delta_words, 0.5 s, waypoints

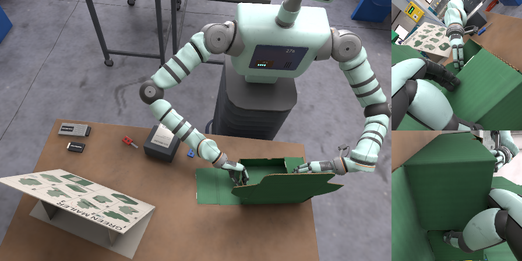R 218 986 354, 28 70 -65, 94 -34 4, 0, tips 13 33 104, 18 44 104, 4 47 104. L 449 925 377, -31 95 -2, 95 31 4, 61, tips 13 -2 104, 18 -76 105, 4 -76 105. Base. Camera 1023, 4 86 52, 100 -4 0

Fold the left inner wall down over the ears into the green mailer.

R down 3 near 1 tipaway 0t504508497i499494497m500493496 L left 8 down 34 near 1 tipleft 1 open 1t500500500i500500500m500500501 B500500500
